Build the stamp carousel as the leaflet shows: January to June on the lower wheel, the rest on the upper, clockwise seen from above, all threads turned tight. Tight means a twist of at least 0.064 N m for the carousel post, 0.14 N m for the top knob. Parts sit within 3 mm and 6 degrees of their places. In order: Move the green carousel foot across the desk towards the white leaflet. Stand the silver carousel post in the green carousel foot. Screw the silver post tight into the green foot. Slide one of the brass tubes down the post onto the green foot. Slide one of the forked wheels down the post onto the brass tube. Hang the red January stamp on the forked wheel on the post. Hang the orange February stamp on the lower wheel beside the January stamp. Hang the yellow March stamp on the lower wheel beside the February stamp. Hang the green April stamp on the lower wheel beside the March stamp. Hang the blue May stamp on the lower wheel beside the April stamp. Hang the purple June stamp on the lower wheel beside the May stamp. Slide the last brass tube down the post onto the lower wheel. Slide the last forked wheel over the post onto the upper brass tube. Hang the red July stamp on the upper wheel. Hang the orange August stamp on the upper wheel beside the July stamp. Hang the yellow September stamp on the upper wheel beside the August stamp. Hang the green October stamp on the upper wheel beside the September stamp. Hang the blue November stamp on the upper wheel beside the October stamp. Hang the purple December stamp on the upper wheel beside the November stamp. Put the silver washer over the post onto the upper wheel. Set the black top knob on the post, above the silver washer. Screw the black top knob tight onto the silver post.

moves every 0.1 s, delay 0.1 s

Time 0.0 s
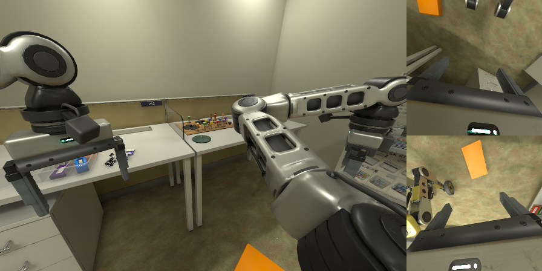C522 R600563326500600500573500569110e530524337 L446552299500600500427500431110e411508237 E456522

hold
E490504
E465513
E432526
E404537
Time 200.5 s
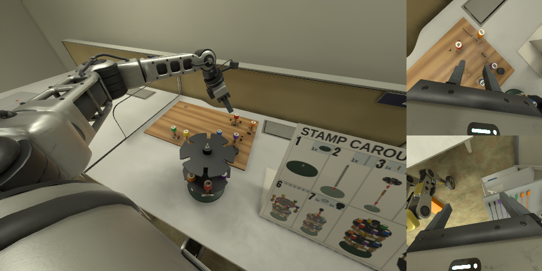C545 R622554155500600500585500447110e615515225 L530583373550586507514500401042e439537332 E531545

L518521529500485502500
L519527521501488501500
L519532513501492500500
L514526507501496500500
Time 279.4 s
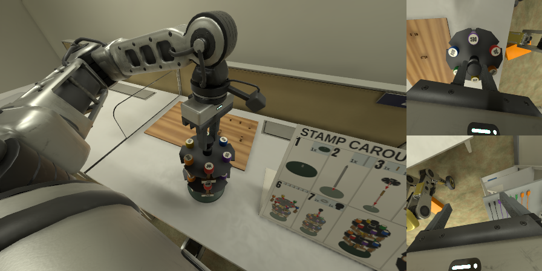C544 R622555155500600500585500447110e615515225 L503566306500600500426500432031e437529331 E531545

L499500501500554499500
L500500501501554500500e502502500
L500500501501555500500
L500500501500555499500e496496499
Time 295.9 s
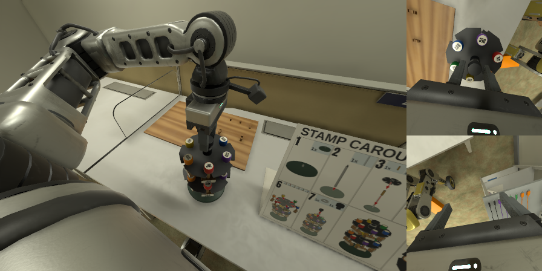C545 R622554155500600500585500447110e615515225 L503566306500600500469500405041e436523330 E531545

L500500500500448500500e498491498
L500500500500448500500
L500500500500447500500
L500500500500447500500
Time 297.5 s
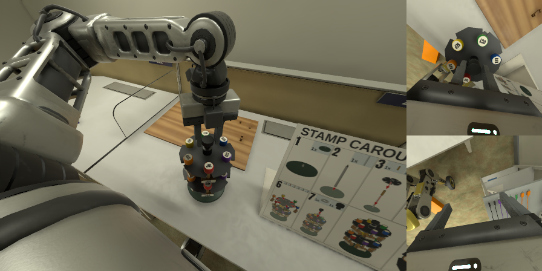C545 R622555155500600500585500447110e615515225 L502567306500600500598500519031e434517329 E531545

hold
L500500500500501500500
L500500500500518500500
L501500500500539500500
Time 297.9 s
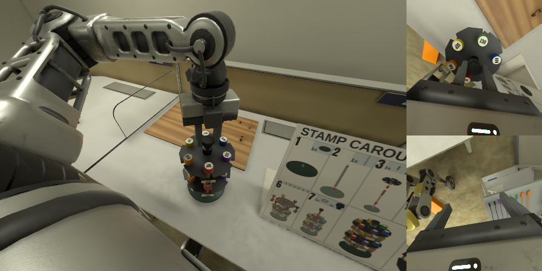C545 R622554155500600500585500447110e615515225 L502567306500600500599500516031e434517329 E531545

L501500500500550500500
L500500500500552500500e500504501
L500500500500552500500
L500500500500552500500
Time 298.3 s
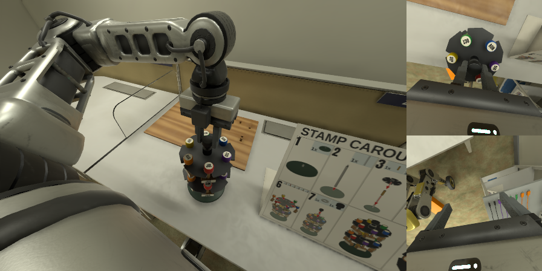C545 R622554155500600500585500447110e615515225 L502567306500600500584500446031e434519330 E531545

L500500500500553500500
L500500500500553500500
L500500500501553500500e500503501
L500500500501552500500
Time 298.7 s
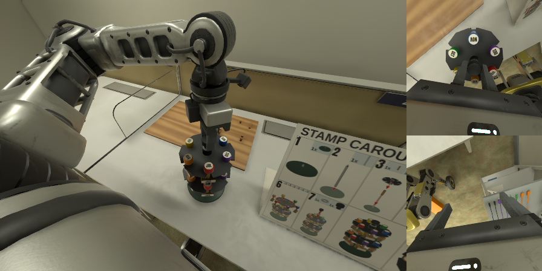C545 R622554155500600500585500447110e615515225 L502567306500600500521500402031e435522330 E531545

L500500501500552500500
L500500501500553500500
L500500500501553500500e501503501
L500500500501553500500
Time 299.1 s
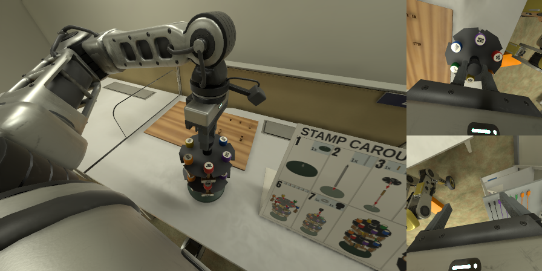C544 R622554155500600500585500447110e615515225 L502567306500600500446500416031e436524331 E531545

L501500501500553500500
L501500501500552500500
L500500501500552499500
L500500501500553499500e499504500
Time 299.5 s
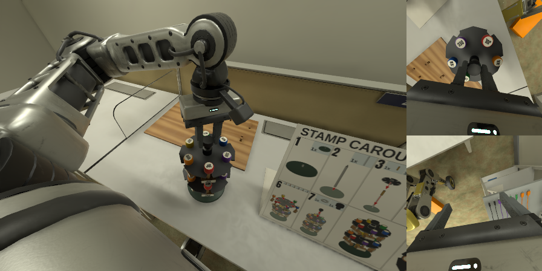C544 R622555155500600500585500447110e615515225 L502567306500600500402500479031e437526331 E531545

L501500501501553499500
L501500501501552499500
L501500501500552500500
L501500500500553500500e500503501
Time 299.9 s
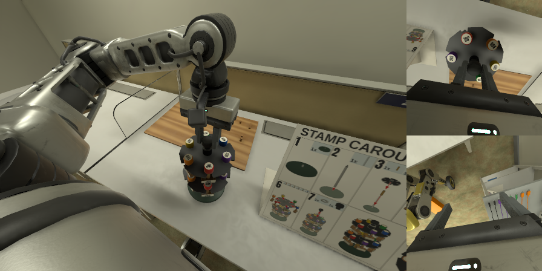C544 R622555155500600500585500447110e615515225 L502567306500600500416500554031e437529331 E531545

L501500500500553499500
L501500501500551499500
L501500501500535500500
L501500500500514500500
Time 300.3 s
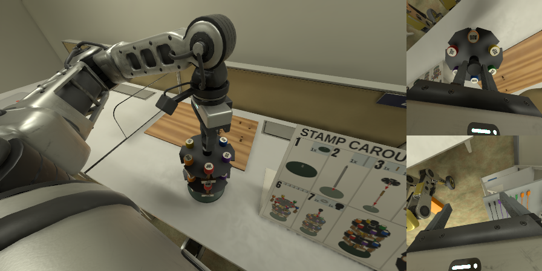C544 R622555155500600500585500447110e615515225 L502567306500600500475500597031e437531332 E531545

hold
L501500500500500499500
hold
L501500500500500499510
hold
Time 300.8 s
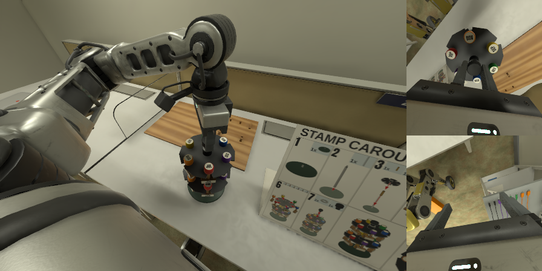C544 R622555155500600500585500447110e615515225 L502567306500600500481500598031e438531332 E531545

L500500500500498500500
L500500500500482500500
L500500500500463500500
L500500500500452500500e499493499
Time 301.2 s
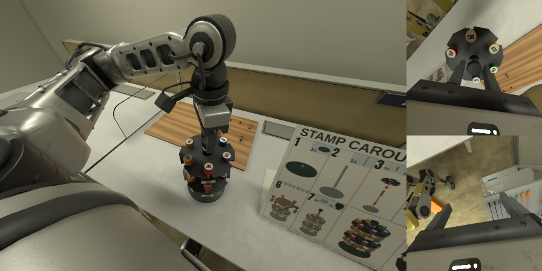C545 R622555155500600500585500447110e615515225 L503567306500600500471500596041e438531332 E531545

L500500500500449500500
L500499500500449500500
L499500500499449500500
L500500500499449500500e498494499
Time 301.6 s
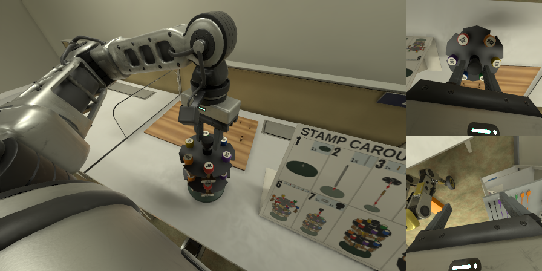C545 R622554155500600500585500447110e615515225 L503567306500600501414500552041e437528331 E531545

L500500500500449500500
L500500500500449500500
L500500500500449500500
L500500500500449500500e498494499
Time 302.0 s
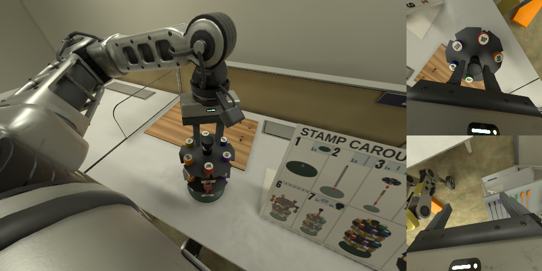C544 R622555155500600500585500447110e615515225 L502567306500600500402500478041e436526331 E531545

L500500500500449500500
L500500500500449500500
L500500500500449500500
L500500500500449500500e497494499
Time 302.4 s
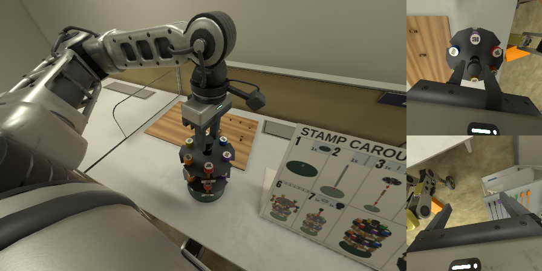C544 R622554155500600500585500447110e615515225 L502567306500600500445500417041e436524331 E531545

L500500500500449500500
L500500500500449500500
L500500500500449500500
L500500500500449500500e498491498
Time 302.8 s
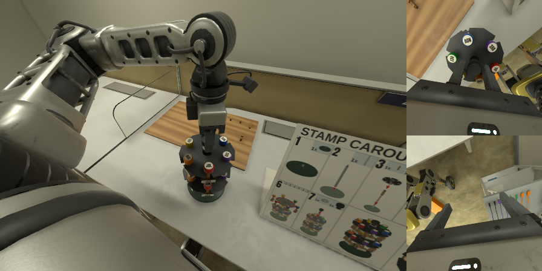C545 R622554155500600500585500447110e615515225 L503567306500600500518500402041e435522330 E531545

L500500500500450500500
L500499500500449500500
L500500500500450500500
L500500500500466500500
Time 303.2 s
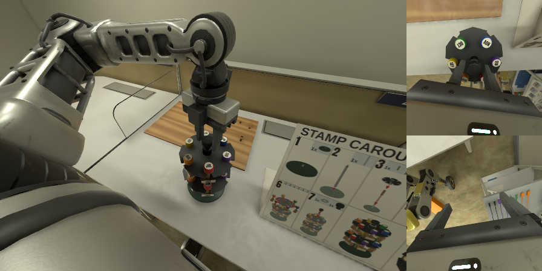C544 R622555155500600500585500447110e615515225 L502567306500600500581500441041e434519330 E531545

hold
L500500500500498500500
hold
L500500500500500500486
hold
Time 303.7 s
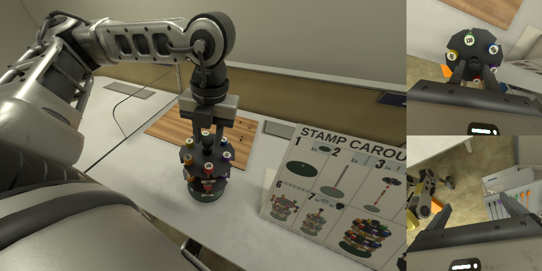C545 R622555155500600500585500447110e615515225 L502567306500600500595500468041e434519329 E531545

hold
hold
L500500500500508500500
L500500500500527500500
